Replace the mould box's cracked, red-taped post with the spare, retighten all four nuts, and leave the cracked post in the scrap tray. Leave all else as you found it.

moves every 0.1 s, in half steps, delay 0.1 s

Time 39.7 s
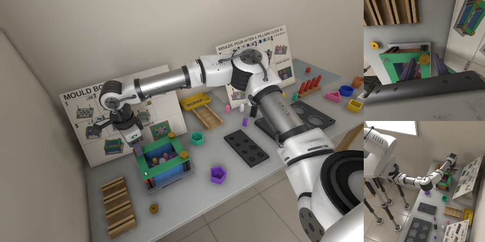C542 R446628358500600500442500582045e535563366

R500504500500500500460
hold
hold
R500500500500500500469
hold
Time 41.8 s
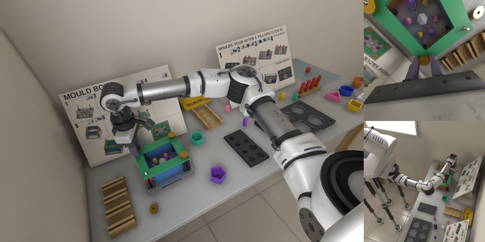C542 R446629359500600500507500400026e535577369

R500498500500378500500
R500498500500380500500
R500498500500380500500
R500498500500378500500
R500498500500378500500
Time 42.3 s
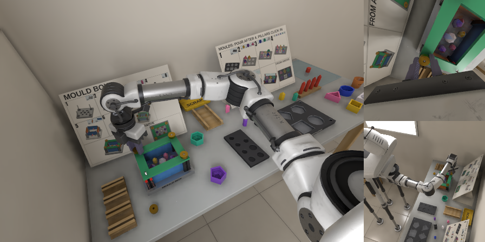C542 R446629359500600500593500463026e534580370

R500498500500380500500
R500498500500380500500
R500498500500378500500
R500498500500378500500
R500498500500388500514
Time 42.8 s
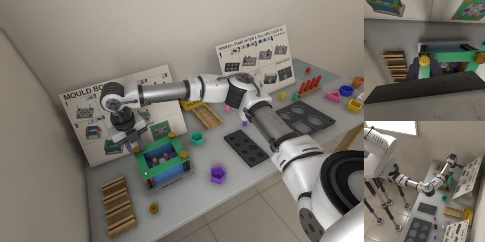C542 R446629359500600500573500568026e534582370

R500498500500430500509
R500498500500474500500
hold
hold
hold
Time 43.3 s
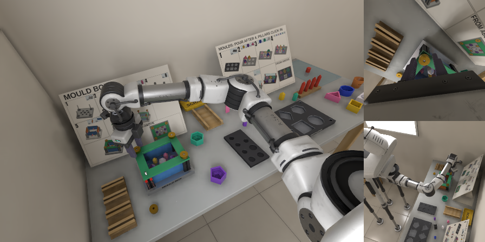C542 R446628359500600500527500596040e534583370

hold
hold
hold
R500502500500550500500e502508501
R500500500500600500500
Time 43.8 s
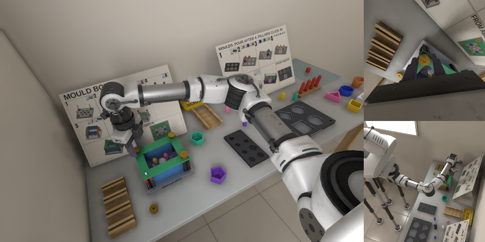C542 R446628359500600500531500595035e534583370

R500500500500618500500
R500500500500620500500
R500500500500622500500
R500500500500622500500
R500500500500620500500
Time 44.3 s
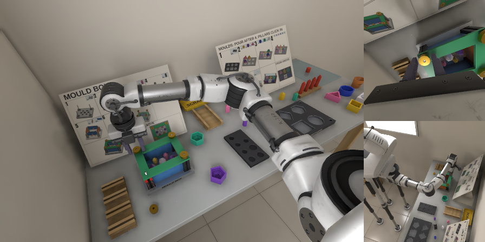C542 R446629359500600500599500515035e534582370

R500500500500620500500
R500500500500620500500
R500500500500620500500e501490498
R500498500502622501500
R500498500500622500500
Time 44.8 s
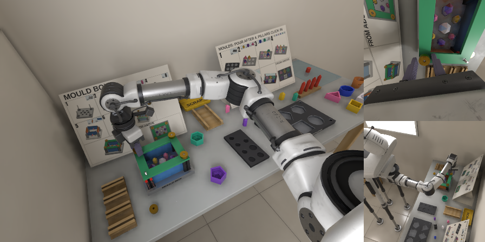C542 R446629359500600500556500417035e534578369

R500500500500620500500
R500502500500620500500e501490498
R500500500500620500500
R500500500500620500500
R500500500500622500500
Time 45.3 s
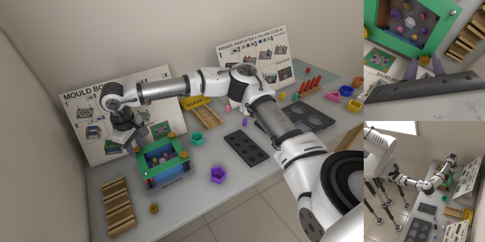C542 R446628359500600500450500413035e535575369

R500500500500622500500
R500500500500620500500
R500500500500620500500e502486497
R500498500500620500500
R500500500500620500500
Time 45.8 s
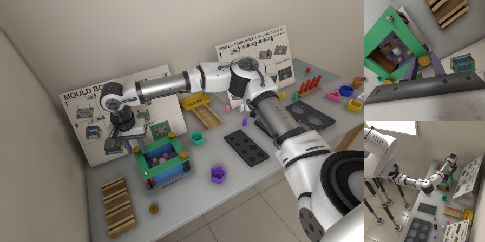C542 R446629359500600500400500508035e535570368

R500500500500622500500
R501500498500614500465
R500500500500570500500
R500500500500526500500
hold
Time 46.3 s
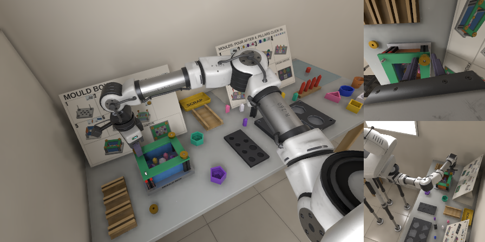C542 R446629358500600500442500581035e535564366

hold
hold
R500500500500490500500
R500500500500450500500
R500498500500406500500
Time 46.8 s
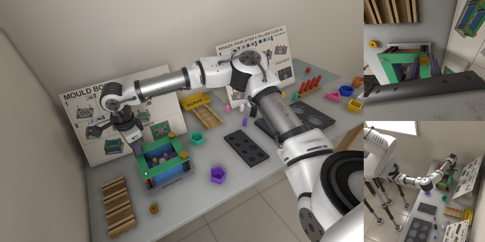C542 R446629359500600500437500578025e535564366

R500498500500384500500
R500498500500380500500
R500498500500378500500e499526507
R500498500500378500500
R500498500500380500500
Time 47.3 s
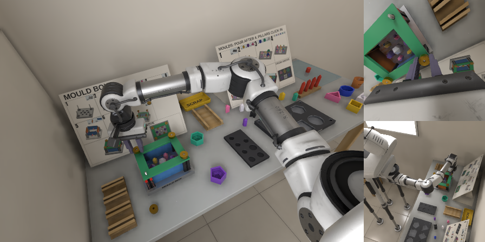C542 R446629359500600500402500481025e535570368

R500498500500380500500
R500498500500380500500
R500498500500378500500
R500498500500378500500
R500498500500380500500
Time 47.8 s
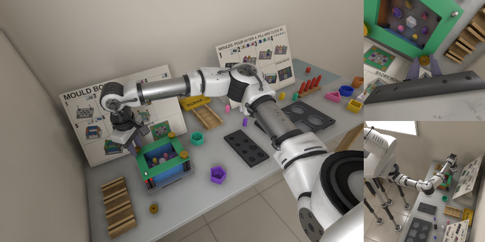C542 R446628359500600500474500403025e535575369

R500498500500380500500
R500498500500378500500
R500498500500378500500
R500498500500380500500
R500498500500380500500
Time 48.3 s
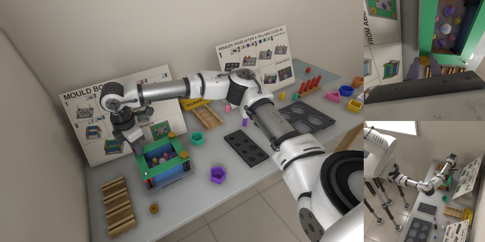C542 R446628359500600500576500435025e534579369

R500498500500378500500
R500498500500378500500
R500498500500380500500
R500498500500380500500e499516502
R500498500500380500500
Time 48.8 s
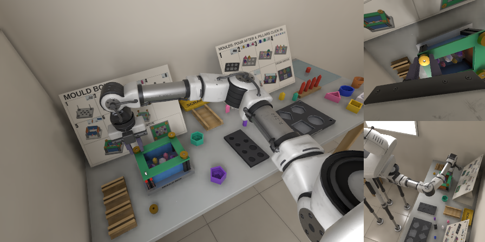C542 R446628358500600500592500540025e534581370

R500498500500378500500
R500498500500386500515
R500498500500428500510
hold
hold
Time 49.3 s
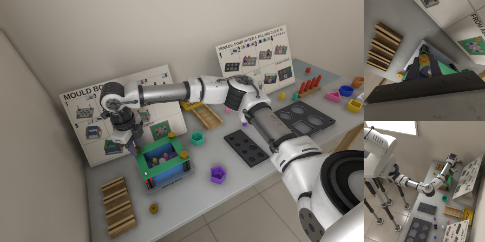C542 R446628359500600500528500596025e534584370

hold
R500500500500500500500
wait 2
R500500500500550500500
R500500500500600500500
R500500500500620500500
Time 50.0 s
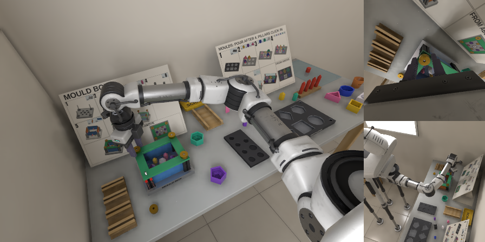C542 R446628358500600500541500591035e534583370

R500500500500620500500
R500500500500620500500e503496500
R500500500500620500500
R500500500499622502500
R500500500500622500500
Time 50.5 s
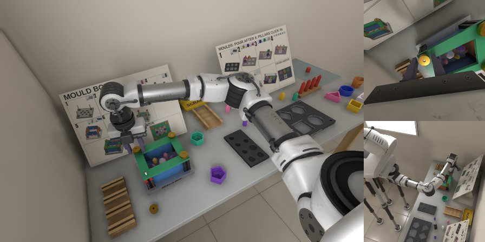C542 R446628359501600500600499504035e534581370

R502500501500620500500
R500500500500620500500e503494500
R500500500500620500500
R498500499500620500500
R500500500500622500500
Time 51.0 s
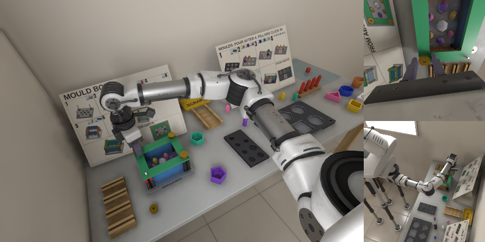C542 R446628359500600500547500412035e534578369

R500500500500622500500
R500500500500620500500
R500500500500620500500
R500500500500620500500e501488498
R500498500500622500500
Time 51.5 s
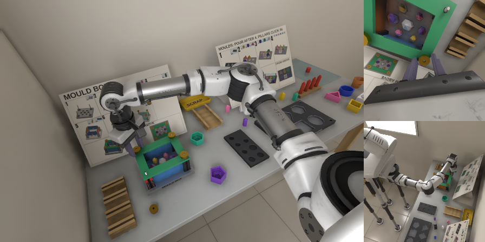C542 R446628359500600500441500420035e535574369

R500500500500622500500
R500500500500620500500
R500500500500620500500
R500500500500620500500
R500500500500620500500
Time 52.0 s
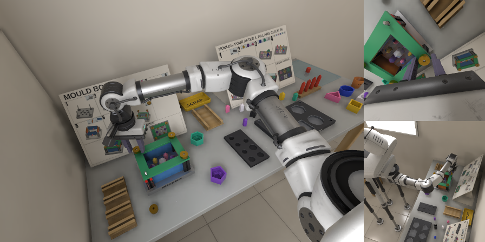C542 R446628358500600500402500519035e535569367

R500500500500612500465e499482494
R500500500500572500500
R500500500
R500500500500504500500
R500500500500492500500
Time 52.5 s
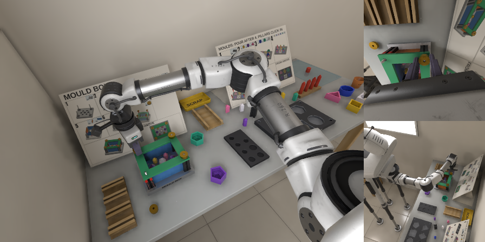C542 R446628359500600500442500582026e535565366

R500500500500450500500
R500500500500404500500
R500500500500384500500
R500500500500380500500
R500500500500380500500
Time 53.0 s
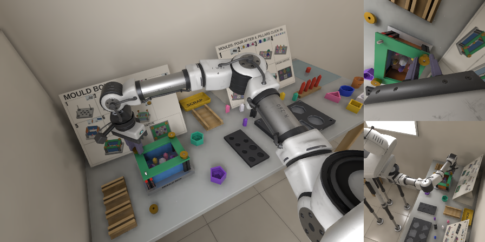C542 R446628359500600500407500537026e535568367

R500500500500380500500
R500500500501378498500
R500500500501378498500
R500500500500380500500
R500500500500380500500e499524504
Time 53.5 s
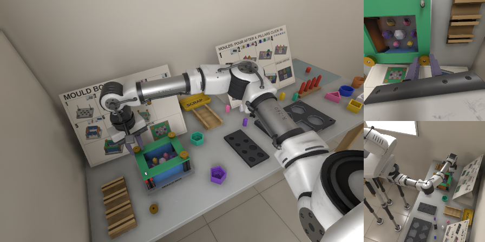C542 R446628359500600500427500432026e535573368

R500500500500378500500
R500500500500378500500
R500500500500380500500
R500500500500380500500
R500500500500378500500
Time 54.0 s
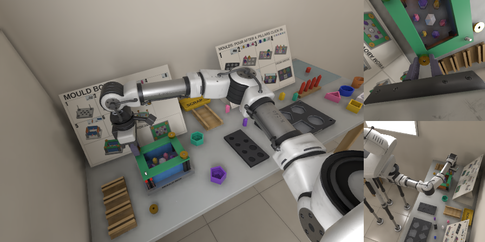C542 R446628359500600500529500404026e534578369

R500500500500378500500
R500500500500380500500
R500500500500380500500
R500498500500378500500
R500498500500378500500
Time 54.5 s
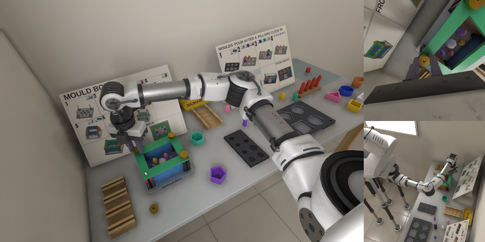C542 R446628359500600500599500485026e534581370

R500498500500380500500
R500498500500380500500
R500498500500380500500
R500498500500386500514
R500498500500428500509
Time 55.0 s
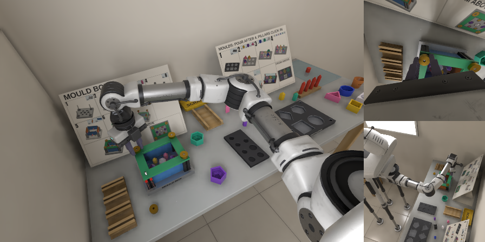C542 R446628359500600500556500583026e534583370

R500498500500474500500
Re497508500
hold
R500502500
hold
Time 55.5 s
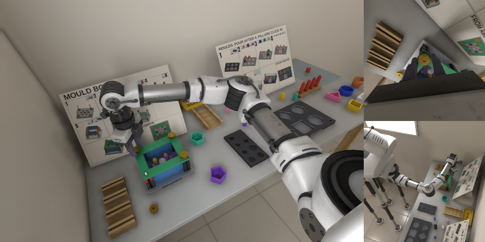C542 R446628359500600500527500596035e533584370

hold
hold
R500500500500550500500
R500500500500600500500
R500500500500618500500
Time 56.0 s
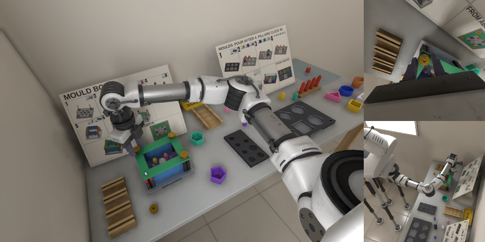C542 R446628359500600500550500586035e533584370

R500500500500620500500
R500500500500622500500
R500500500500622500500
R500500500500620500500
R500498500500620500500e503496500
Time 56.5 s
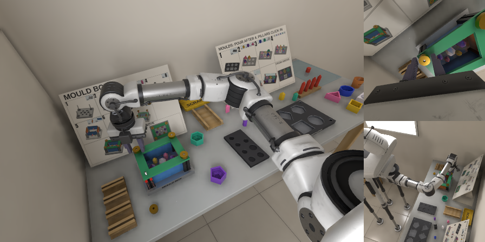C542 R446628359500600500600500492035e534581370

R500500500500620500500
R500500500500620500500
R500500500500622500500
R500500500500622500500
R500500500500620500500
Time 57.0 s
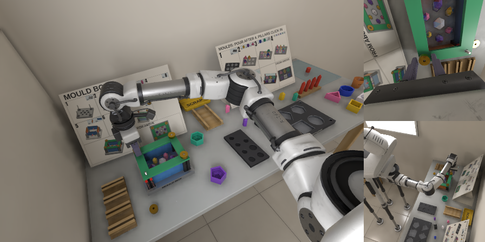C542 R446628359500600500536500407035e534578369

R500500500500620500500
R500500500502620501500
R500498500502620501500
R501500498500622500500e504488498
R500500500500622500500
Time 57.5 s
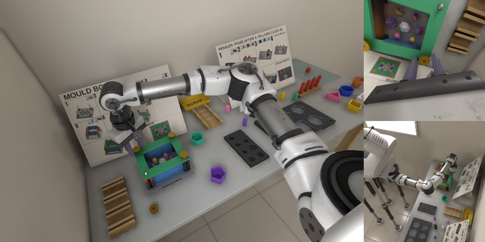C542 R446628359500600500432500427035e535574369

R500500500500620500500
R500500500500620500500
R500500500500620500500
R500500500500620500500
R500500500500622500500
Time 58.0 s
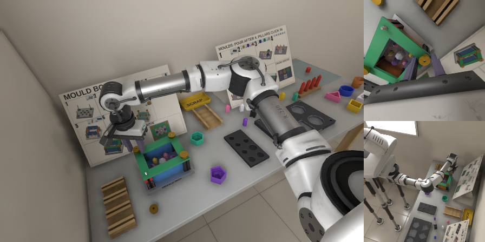C542 R446628358500600500404500529035e535569367

R500500500499614502465e501484496
R500500500499570502500
R500500500500526500500
hold
hold
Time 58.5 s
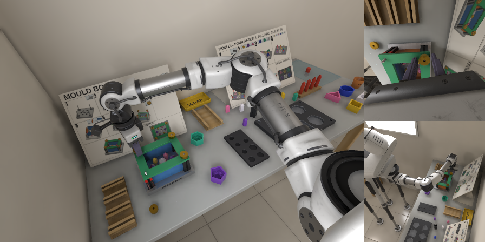C542 R446628359500600500443500582035e535565366

hold
hold
hold
R500500500500492500500
R500500500500450500500
R500500500500404500500
